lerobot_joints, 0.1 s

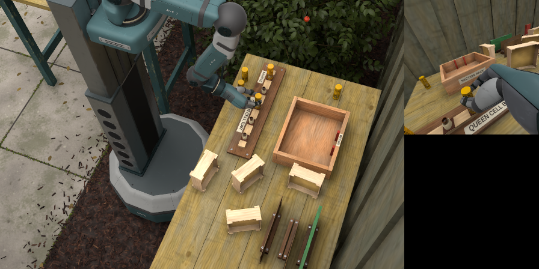R joints -3 91 117 -91 67, 472 58 84, 58 59 -57, 71 -70 0, 7, tips 19 31 124, 16 62 125, 6 44 65. Torso joints 940. Camera 800 -906 1662, -25 42 -87, 92 39 -8
{"j1.pos": -3.0, "j2.pos": 90.7, "j3.pos": 116.9, "j4.pos": -90.6, "j5.pos": 67.2, "grip.pos": 7, "thumb_x.pos": 18.7, "thumb_y.pos": 31.4, "thumb_z.pos": 123.7, "index_x.pos": 15.8, "index_y.pos": 62.5, "index_z.pos": 124.5, "middle_x.pos": 6.4, "middle_y.pos": 43.8, "middle_z.pos": 65.3, "t1.pos": 940.0}

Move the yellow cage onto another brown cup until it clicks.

{"j1.pos": -3.1, "j2.pos": 91.6, "j3.pos": 115.9, "j4.pos": -90.0, "j5.pos": 67.1, "grip.pos": 0, "thumb_x.pos": 19.0, "thumb_y.pos": 60.2, "thumb_z.pos": 111.9, "index_x.pos": 20.6, "index_y.pos": 35.2, "index_z.pos": 112.1, "middle_x.pos": 6.4, "middle_y.pos": 44.3, "middle_z.pos": 64.1, "t1.pos": 939.2}
